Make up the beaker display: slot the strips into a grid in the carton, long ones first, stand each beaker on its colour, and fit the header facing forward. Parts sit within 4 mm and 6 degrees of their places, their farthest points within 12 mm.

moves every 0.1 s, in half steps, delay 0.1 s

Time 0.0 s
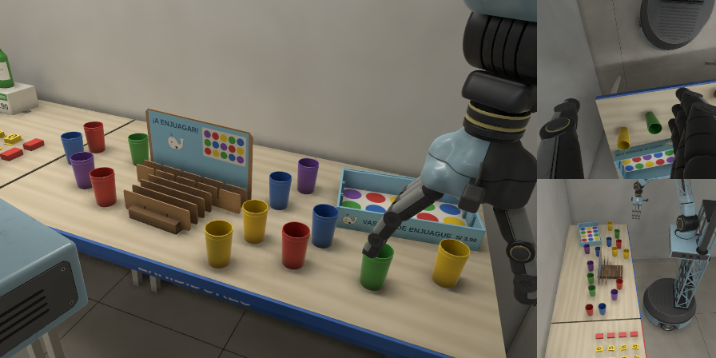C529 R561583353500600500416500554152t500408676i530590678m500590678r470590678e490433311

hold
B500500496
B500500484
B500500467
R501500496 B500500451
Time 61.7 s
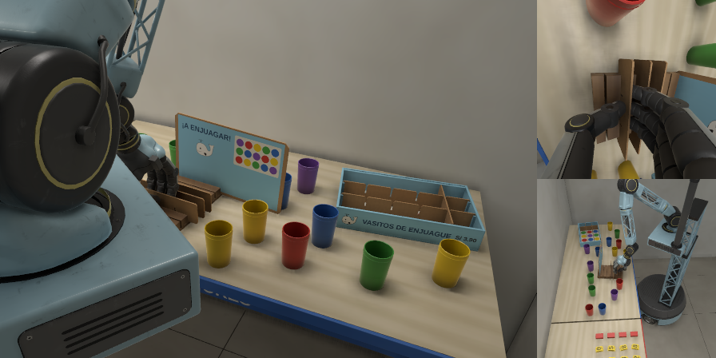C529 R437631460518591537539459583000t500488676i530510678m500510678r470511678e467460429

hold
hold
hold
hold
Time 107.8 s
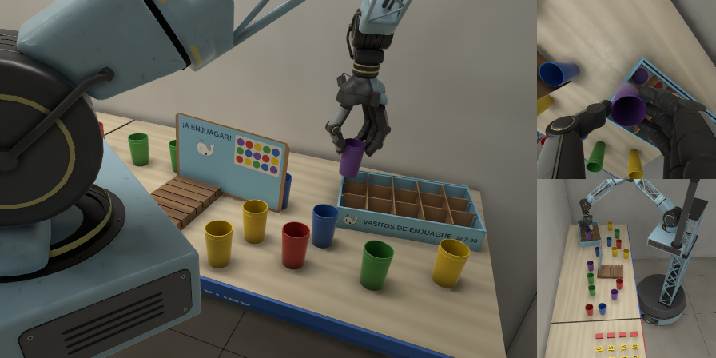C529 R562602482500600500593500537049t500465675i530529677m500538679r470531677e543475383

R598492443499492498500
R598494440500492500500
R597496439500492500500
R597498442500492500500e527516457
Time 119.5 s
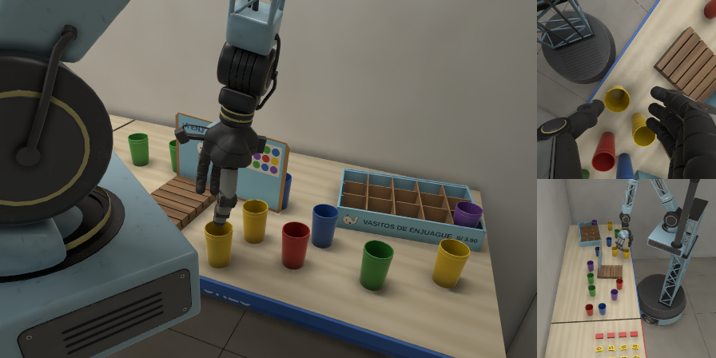C529 R479610423481598503478493597075t500450676i530548678m500548678r470548678e502434380

R498500488495490494500e487498506
R502500490495490494500e488498507
R502500493496492493500e486498509
R502502493498494494500
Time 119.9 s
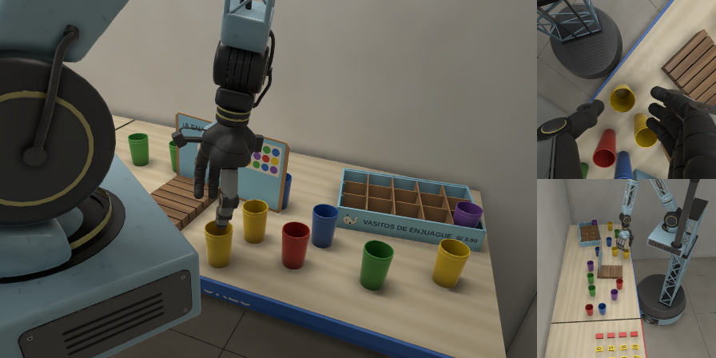C529 R479610420486599499471496596075t500450676i530548678m500548678r470548678e499433381

R502500493498494494500
R503500495497494497500
R502500499497496497500
R502500499497496497500
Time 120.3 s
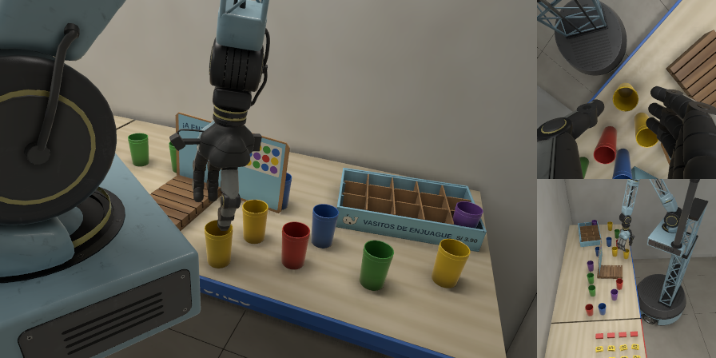C529 R479610419489599497467499594075t500450676i530548678m500548678r470548678e497433383

R502500499e498500501
hold
hold
hold
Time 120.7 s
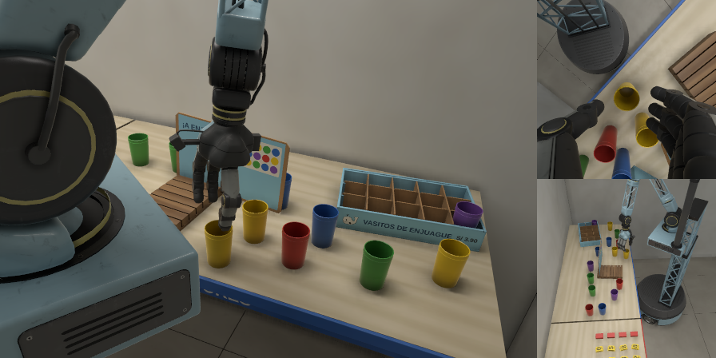C529 R480611419490599496466500594075t500450676i530548678m500548678r470548678e496433383

hold
R500512500
R500526500t500501500
R500540500i500499500m500499500r500499500
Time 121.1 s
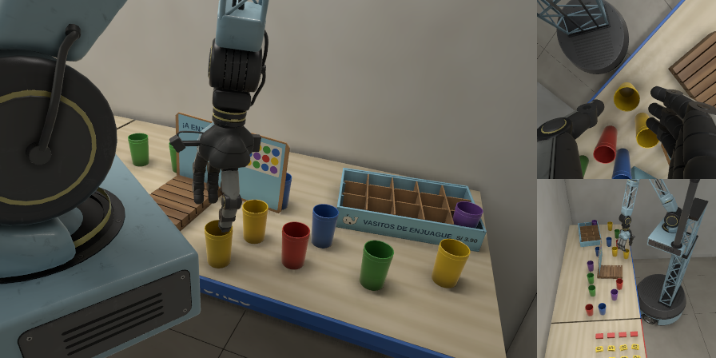C529 R480613419490599496466500594075t500450676i530548678m500548678r470548678e497435386

R501546502t500502500i500498500m500498500r500498500
R500544500i500499500m500499500r500499500
R500536500502500499500t500505500i500498500m500498500r500498500
R499530498t500503500i500497500m500497500r500497500
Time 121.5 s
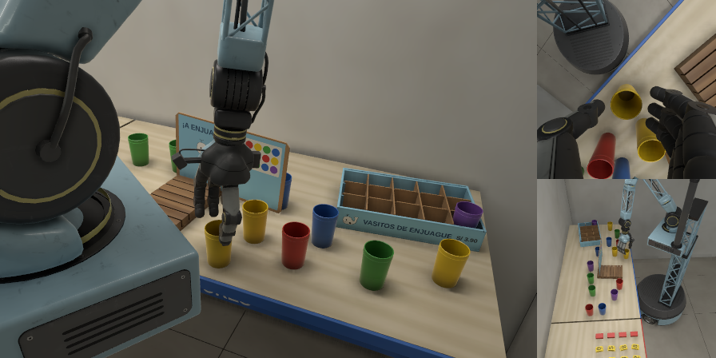C529 R480622419490599496466500594071t500452676i530547678m500547678r470547678e497441395

R502526499t500505500i500494500m500494500r500494500
R502516499t500507500i500491500m500491500r500491500
Rt500510500i500489500m500489500r500489500
Rt500502500i500499500m500499500r500499500
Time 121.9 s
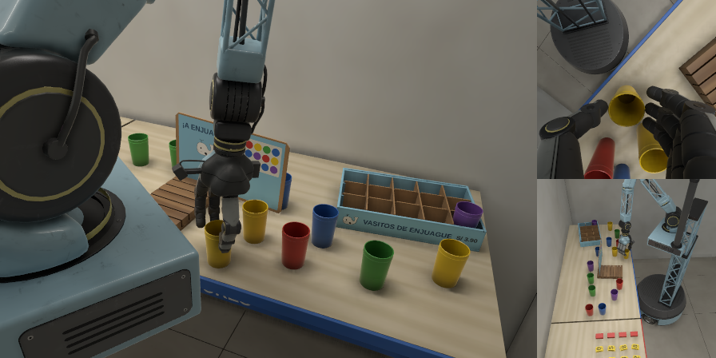C529 R480625419490599497466500594056t500459676i530538678m500538678r470538678e496443399

Rt500505500i500498500m500498500r500498500
Rt500507498i500498499m500497499r500498499
R500492500t500508498
R500474500t500507498i500496499m500494499r500496499
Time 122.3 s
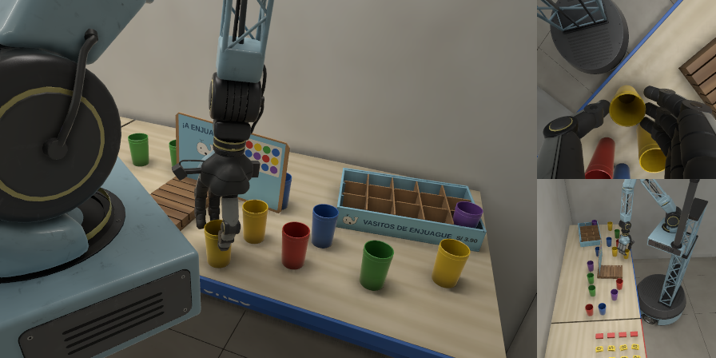C529 R480625419490599497466500594053t500462675i530536678m500539678r470536678e496443399

R506448501t500506499i500497500m500492499r500497500
R515422503500498500500e497444417
R535408505500496500500e491440404
R556408511498494501500i500499500m500491499r500499500e488446406
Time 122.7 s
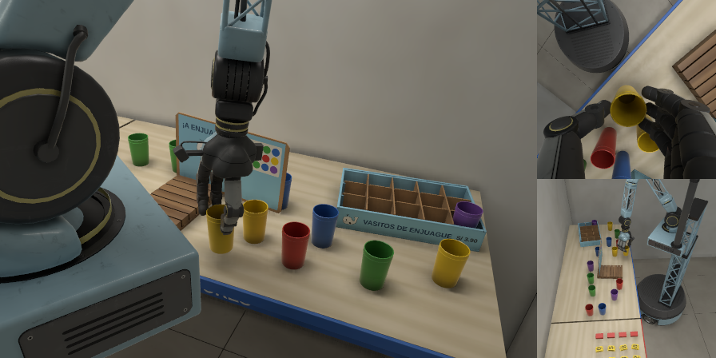C529 R483611420491600497465500594052t500464675i530533677m500539678r470533677e495433384

R580422515498494501500e505464418
R597438521500496503500e521482434
R609454522501496502500e535496451
R613466524500496500500e541506464
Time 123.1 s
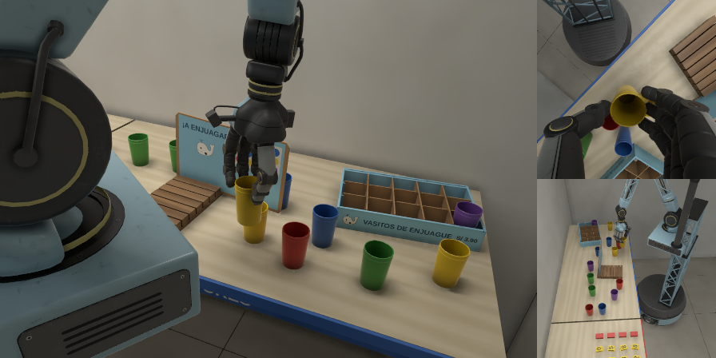C529 R498598423490599496462500592052t500464675i530532677m500539678r470532677e496428373

R614472526500496500500e543514477
R614476529500496500500e544518485
R613480531500496500500
R613484534499496498500
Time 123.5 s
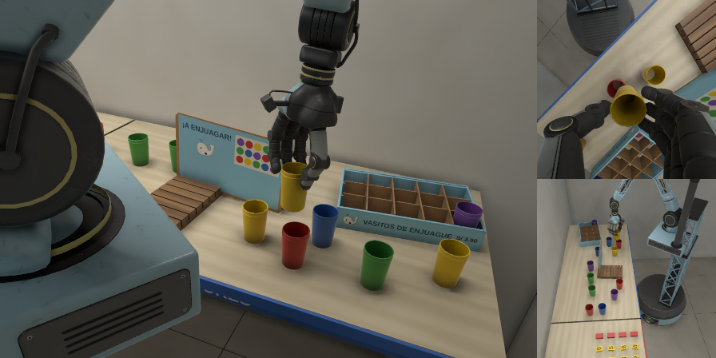C529 R523592429490599496459499591052t500464675i530532677m500539678r470532677e507431366

R613486537499496498500
R613488540
R611492541502496499500
R611496544502496499500
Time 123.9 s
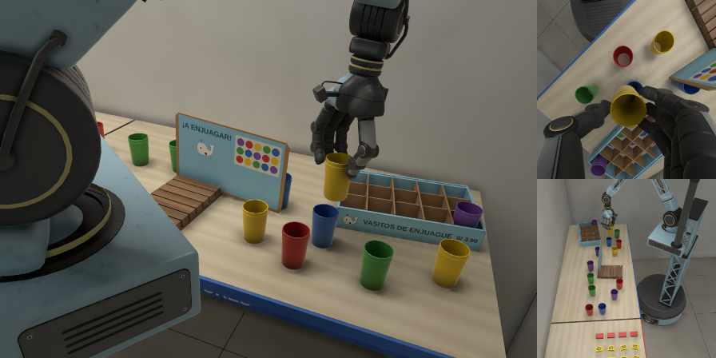C529 R546590437490599495456500590052t500464675i530532677m500539678r470532677e517438368

R609498545502496499500
R611500544500496497500
R611502541500496497500
R613502540500496497500
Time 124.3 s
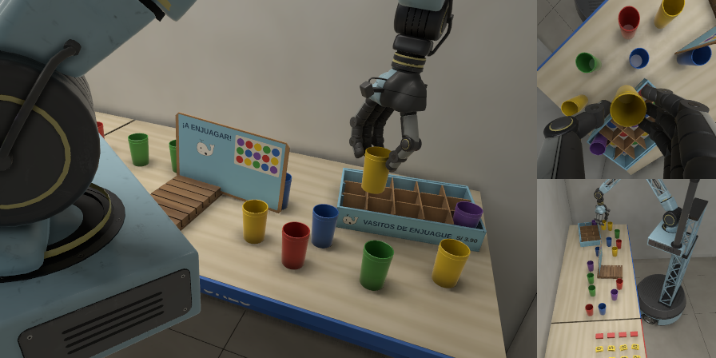C529 R565589445490599495454500589052t500464675i530532677m500539678r470532677e525446370

R611502538502496499500
R611502538502496499500
R613504537502496499500
R613506537500496497500
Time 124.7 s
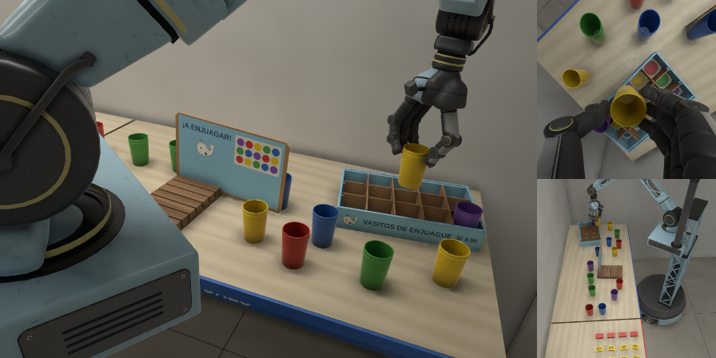C529 R591590453490599495451499587052t500464675i530532677m500539678r470532677e538463377

R612508535500496497500
R610510534500496497500
R603512532
R594516529502496499500
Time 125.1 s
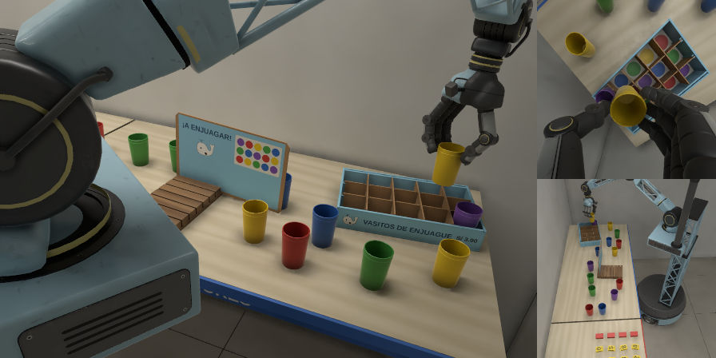C529 R613592460491599495449500586052t500464675i530532677m500539678r470532677e546482384

R580520525
R558526520
R536528512500498497500
R514518507
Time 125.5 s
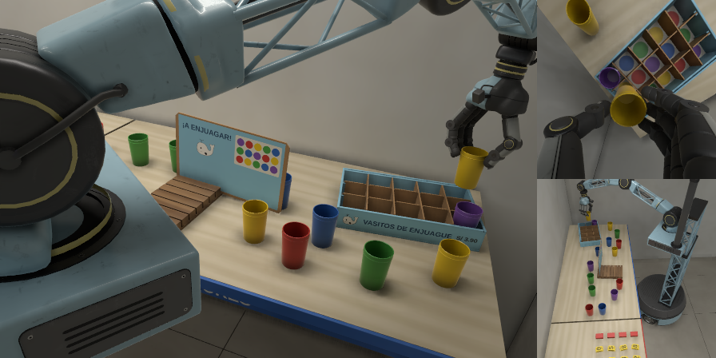C529 R625596464490599495448499585052t500464675i530532677m500539678r470532677e550497390

hold
hold
hold
hold
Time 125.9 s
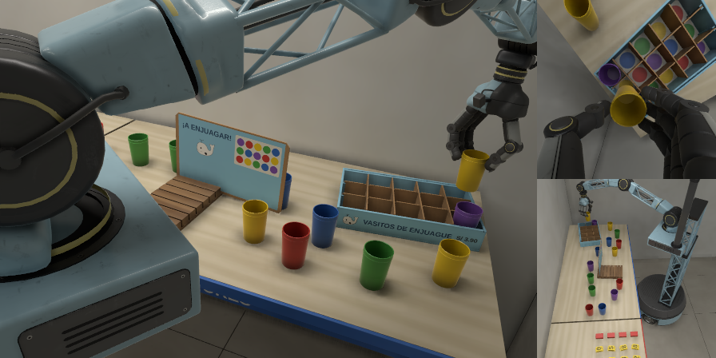C529 R626597464491599495447500585052t500464675i530532677m500539678r470532677e550500391

R505516496501500502500
R506534495505500503500
R506558495
R504568499
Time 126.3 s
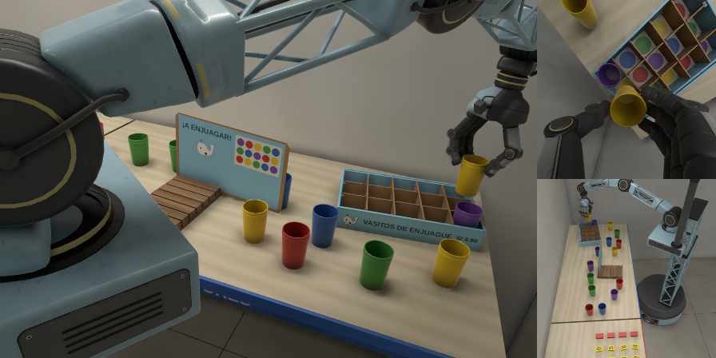C529 R627602464490599497447497585052t500464675i530532677m500539678r470532677e551503390

R500576500
R501576502
R499566498t500506500i500499500m500490498r500499500
R499552498
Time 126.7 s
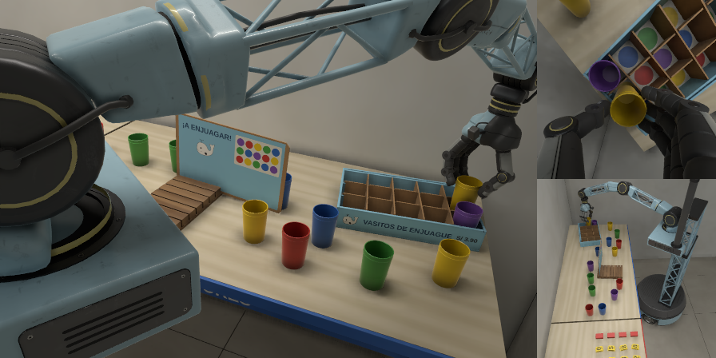C529 R627618464489599497447497585052t500464675i530532677m500539678r470532677e553513392

R500538500
R500526500
R500514500
hold
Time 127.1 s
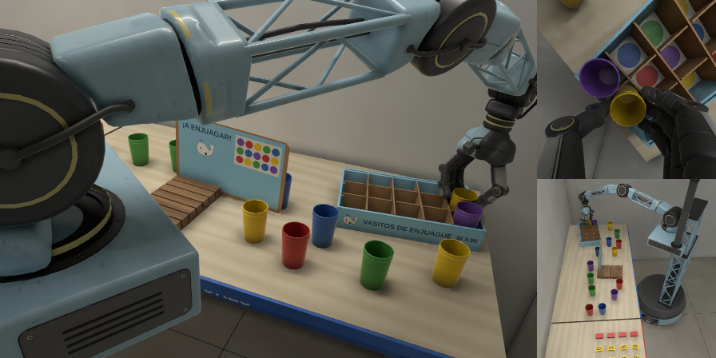C529 R627624464490599497447497585052t500464676i530531677m500539678r470531677e553516392

hold
R500502500t500503499m500495499
Rt500501500m500499500
R500502500t500499500i500501500m500501500r500501500
hold
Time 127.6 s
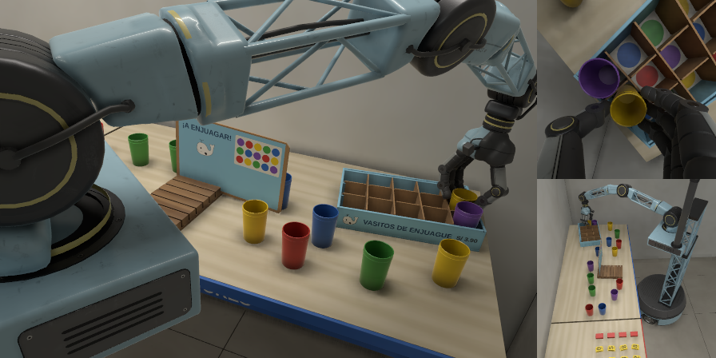C529 R627624464490599497447497585053t500463676i530531677m500540678r470531677e553516392

Rt500498500i500502500m500501500r500502500
Rt500498500i500502500r500502500
Rt500494500i500506500m500505500r500506500
Ri500507501m500504500r500507501
Rm500502500r500506501
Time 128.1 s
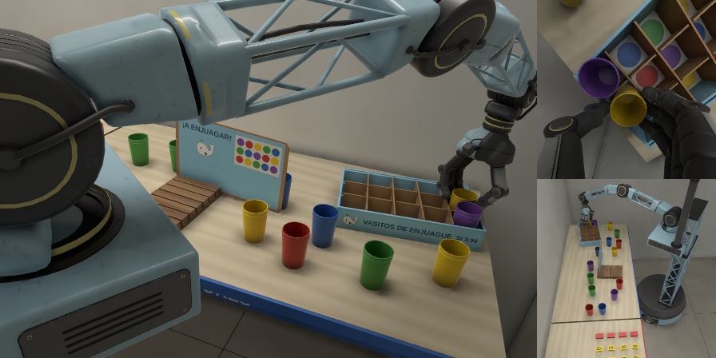C529 R627624464490599497447497585058t500461676i530534677m500542678r470534677e553517392

Ri500504501
R500490500i500502500m500498500r500502500
R498474501m500497500
R494456502
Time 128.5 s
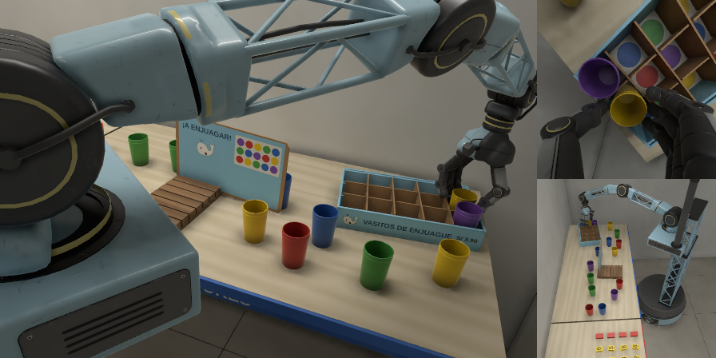C529 R627623464490599497447497585063t500457676i530540678m500544678r470540678e553515392

R486448501i500501500r500501500
R469456494t500499500i500502500m500500499r500502500e495434475
R447472486502500499500
R428484479t500498500i500502500m500501500r500502500
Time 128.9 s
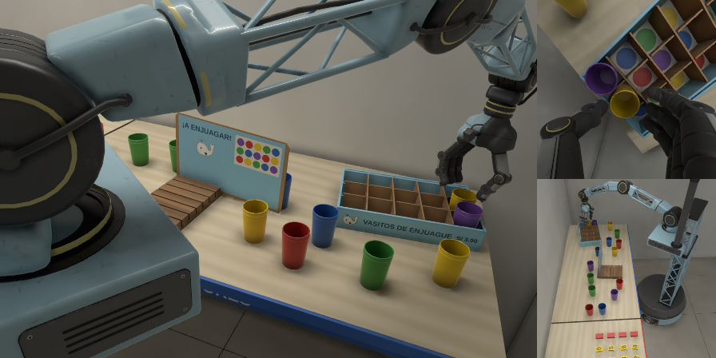C529 R623614464490599497447497585062t500457676i530542678m500542678r470542678e552502388

R412490474500500497500
R400494473500500497500m500501500
R393496471500500497500t500498500i500501500m500501500r500501500
R389496469i500501500
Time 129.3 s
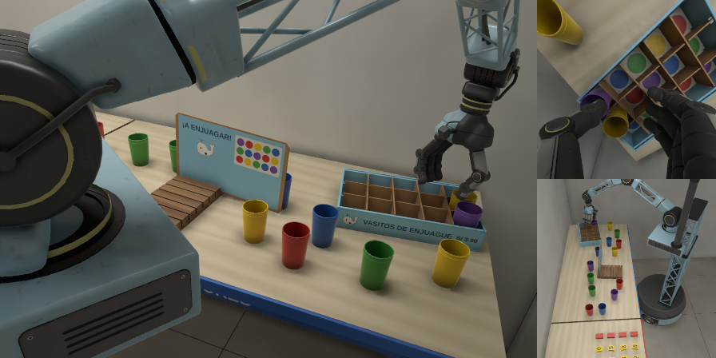C529 R605613459493600498447498585064t500455676i530543678m500543678r470543678e547481382

R387498469502500499500t500498500i500502500m500502500r500502500
R387498469500500497500
R385498467t500498500i500502500m500502500r500502500
R387498469499500498500
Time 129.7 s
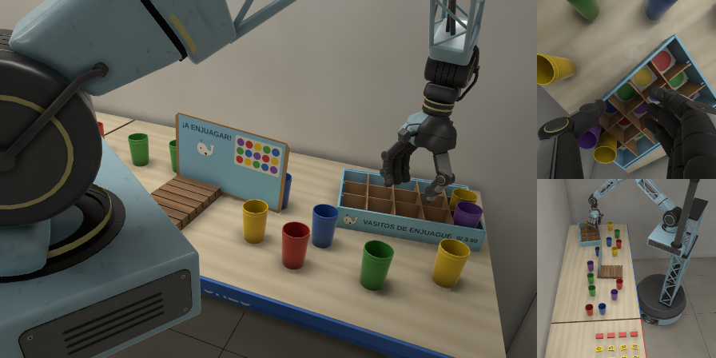C529 R585613453495600499447498585067t500454676i530544678m500544678r470544678e540469380

R387498469502500499500t500498500i500502500m500502500r500502500
R387496469502498499500
R387496469500498497500t500497500i500502500m500503500r500503500
R388500470t500499500m500501500r500501500
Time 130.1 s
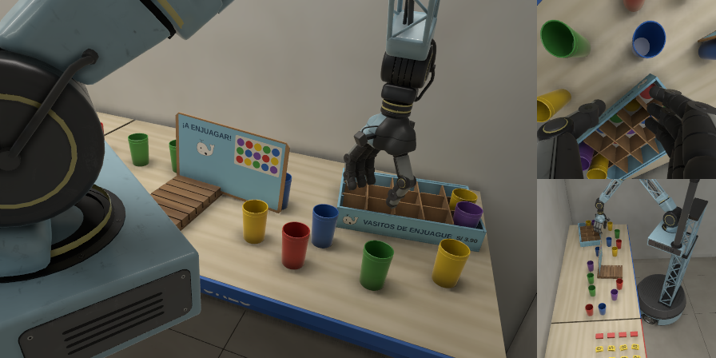C529 R560612446498600500447499585071t500452676i530546678m500546678r470546678e527453380

R395506472500500497500t500498500i500502500m500502500r500502500
R406512474
R436520482
R468528490500500500500
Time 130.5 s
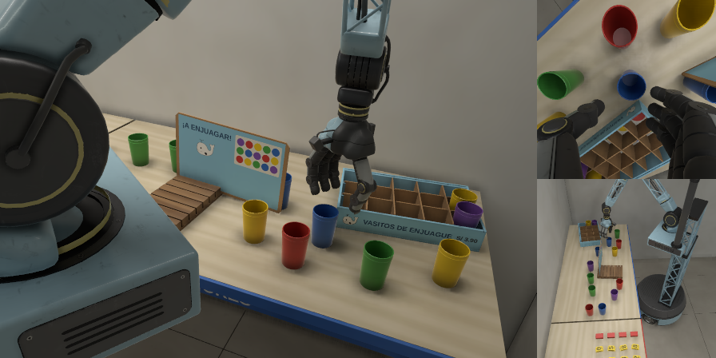C529 R539614440500600500447500584074t500450676i530548678m500548678r470548678e517447383

R492524496
hold
R500498500
hold
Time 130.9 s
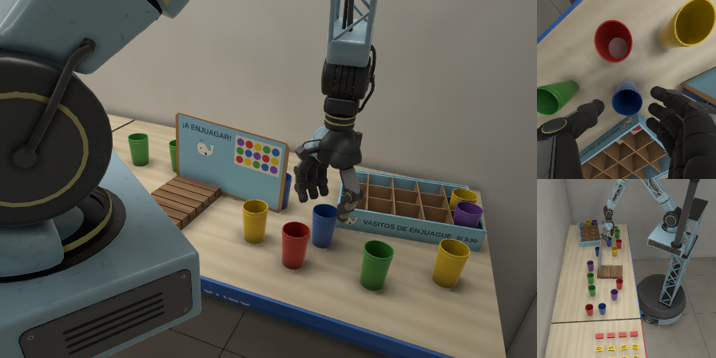C529 R537617440500600501447500584074t500450676i530548678m500548678r470548678e518448385

R500500500
R500506500t500501500i500499500m500499500r500499500
R501514502
R501524502t500503500i500497500m500497500r500497500
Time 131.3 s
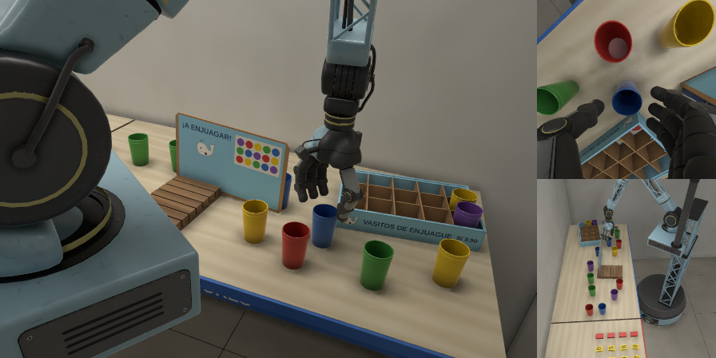C529 R537618440500600501447499584074t500450676i530548678m500548678r470548678e518448385

R500526503i500499500m500499500r500499500
R498526501t500501500i500499500m500499500r500499500
R500522500t500503500i500496500m500496500r500496500
R500518497t500507500i500493500m500493500r500493500
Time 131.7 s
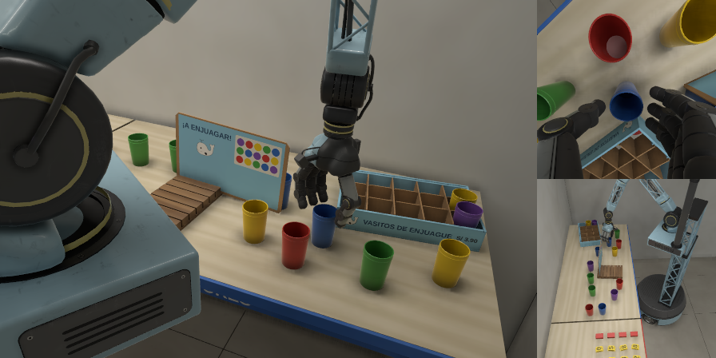C529 R537622440500600500447500585071t500452676i530546678m500546678r470546678e519451388

Rt500510500i500490500m500490500r500490500
R500504500t500511500i500490500m500489500r500489500
Rt500503500i500498500m500498500r500498500
R500500500t500505499i500498500m500498500r500498500
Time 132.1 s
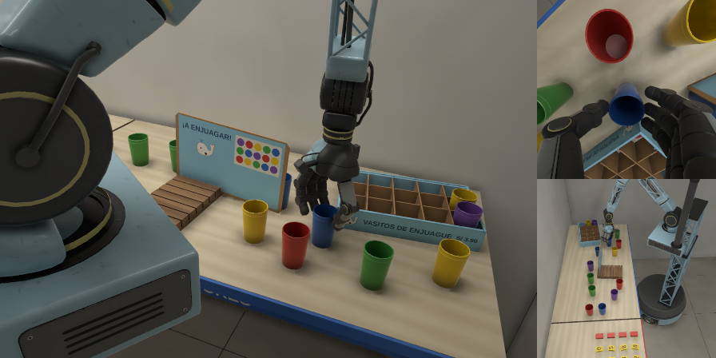C529 R537625440500600501447500585053t500461676i530536678m500537678r470535678e520453390

R500498500t500507498i500498499m500496499r500498499
R500486500
R503470500t500507499i500496500m500493499r500497500
R520450499i500497500m500492499r500498500
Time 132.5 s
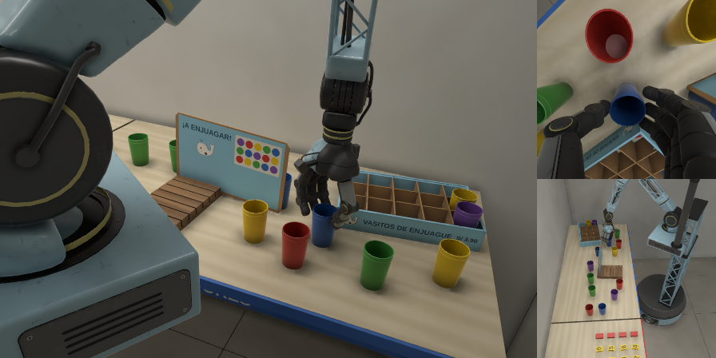C529 R537623440500600501447499584052t500463675i530534677m500538678r470534677e519451388

R544440497500502500500r500498500
R574442499t500506499i500498500m500490499r500498500
R595452500
R606460504t500507499m500490498r500498500
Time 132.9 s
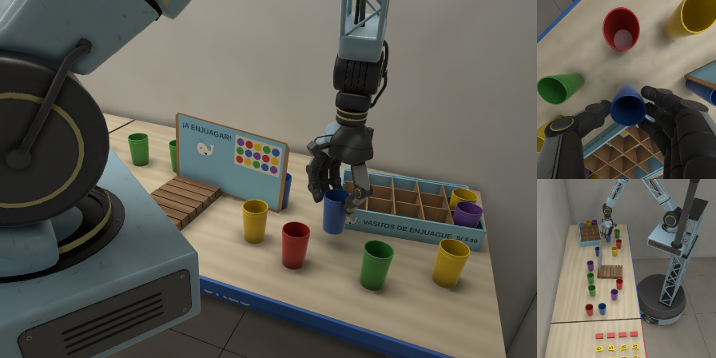C529 R547612440500600501447500585051t500464675i530531677m500539679r470531678e522448379

R609462507
R607460514500502500500
R605458520
R602458527
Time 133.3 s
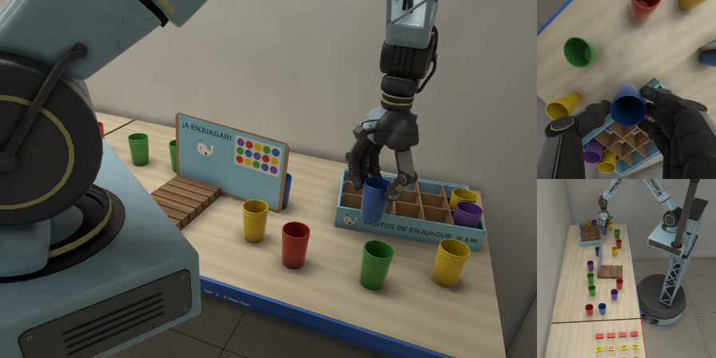C529 R569604442500600500448499585051t500464676i530530677m500538679r470530678e529452373

R604460529499502498500
R604466529
R607470529
R601480526
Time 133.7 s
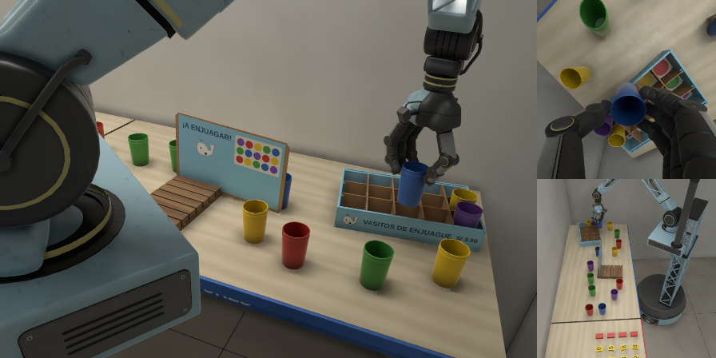C529 R590597448500600500448500586051t500464676i530530677m500539679r470530678e536459373

R590492522
R561508517
R532520510
R511518504
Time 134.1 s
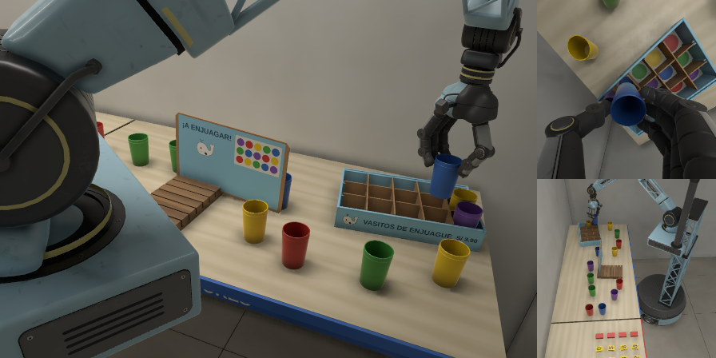C529 R605595451499600500449500586051t500464676i530530677m500539679r470530678e541467375

R503510500502502499500
hold
hold
hold
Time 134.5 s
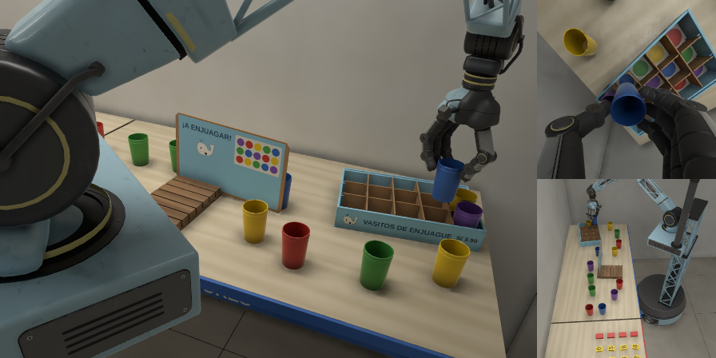C529 R607598452500600500449500586051t500464676i530530677m500539679r470530678e542469376

R502514496503500500500
R502532493504502502500
R502556493
R502568499e523538502
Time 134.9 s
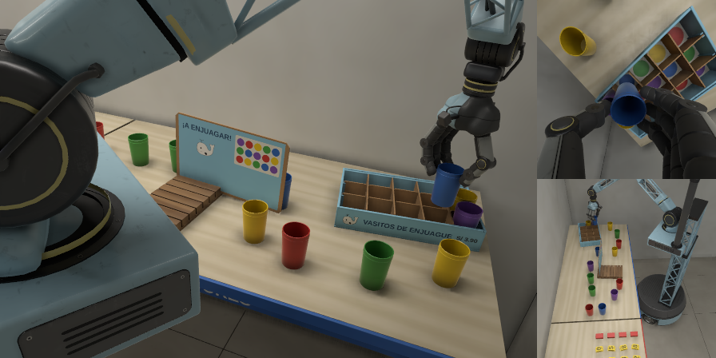C529 R607603451499600502450498587051t500464676i530530677m500539679r470530678e544472376

R498576501
R500572500
R499562498
R498550501
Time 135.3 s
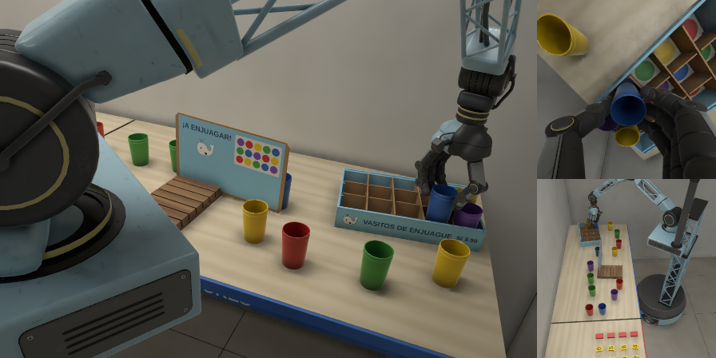C529 R607618451499600502450498587051t500464676i530530677m500539679r470530678e548480378

R500536500
R500526500
R500514500
R500504500
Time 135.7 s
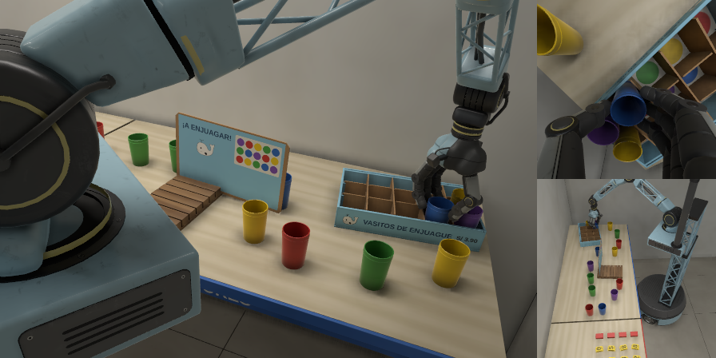C529 R607624451499600502450498587051t500464676i530530677m500539679r470530678e550484379

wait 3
R500500500t500503500m500494499
Rt500501500m500499500
Rt500499500i500501500m500501500r500501500
hold
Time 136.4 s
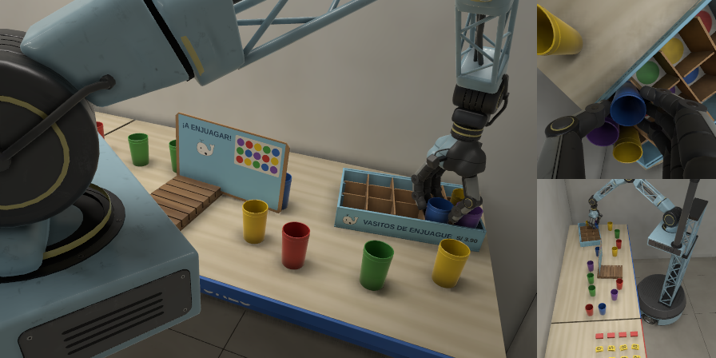C529 R607624451499600502450498587054t500463676i530531677m500540679r470530678e550484379

Rt500499500i500502500m500501500r500502500
Rt500499500i500502500m500501500r500502500
Rt500495500i500506500m500505500r500506500
Rt500494499i500508500r500509500
Rt500495500m500503500
Rt500498500i500505500m500500499
R498490501m500498499
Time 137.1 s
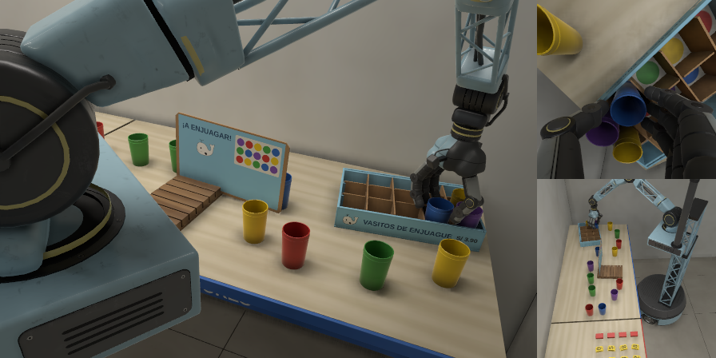C529 R607624451499600502450498587064t500457676i530538678m500544679r470539678e550484379

R498474501m500497499
R496456501m500498500
R493448498t500499500i500501500m500499500r500502500
R475456482t500498500i500502500m500501500
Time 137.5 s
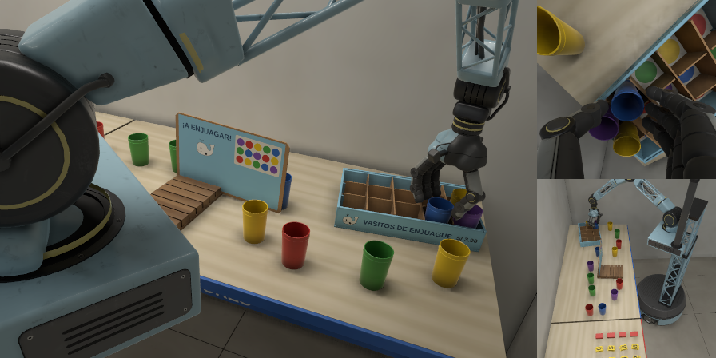C529 R606618451499600502450498587061t500457676i530541678m500542678r470540678e548479378

R454470460500498500500t500499500i500501500m500500501
R435484439t500498500i500502500m500502500r500502500
R425492427498498501500t500499500m500501500
R420498421t500497500i500503501m500502500r500503501
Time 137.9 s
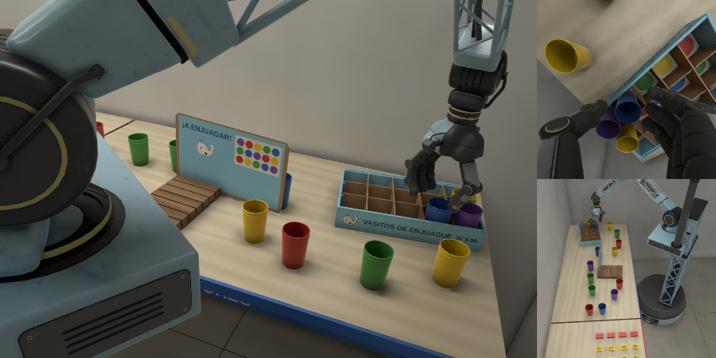C529 R597613443500600502449498586064t500456676i530542678m500543678r470542678e542466371

R417498421498498501500t500499500i500501500m500501500r500501500
R417498421498498501500t500497500i500503500m500503500r500503500
R418498422497498500500t500499500i500501500m500501500r500501500
R417498423t500496500i500503500m500503500r500503500
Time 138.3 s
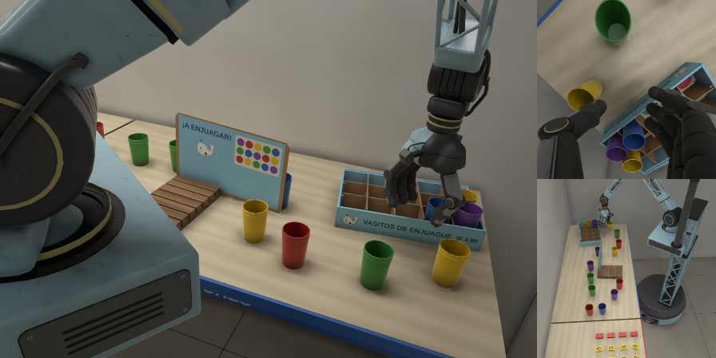C529 R580612427500600502448498586068t500454676i530545678m500545678r470545678e535454365

R417498423498498501500t500499500i500501500m500501500r500501500
R422504427498498501500t500496500i500503500m500503500r500503500
R434512435
R453520455498498501500
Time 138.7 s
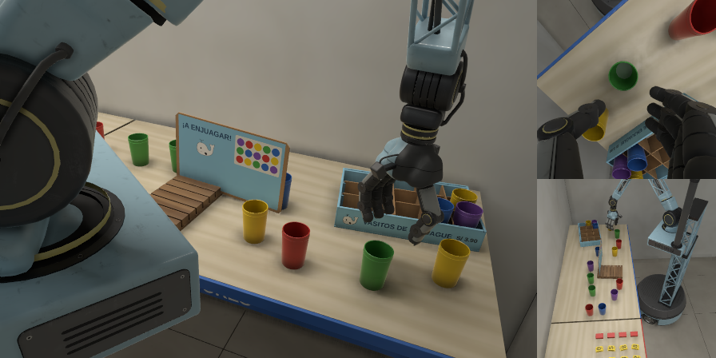C529 R566612413501600501447499585071t500452676i530546678m500546678r470546678e529446361

R475528476
R494524492
R499512498498500501500
hold
